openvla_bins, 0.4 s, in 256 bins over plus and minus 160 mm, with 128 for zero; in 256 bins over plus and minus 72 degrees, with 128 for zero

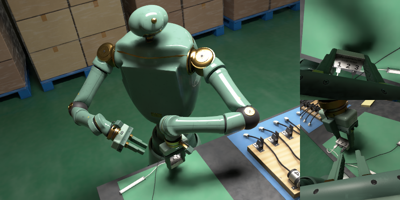R -29 201 1249, 88 48 0, -30 57 -77, 26. L 108 260 1268, 13 79 60, -86 39 -32, 59. Camera 1011, -15 -80 -58

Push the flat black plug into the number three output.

95 122 129 128 128 128 60 111 146 141 132 147 142 114
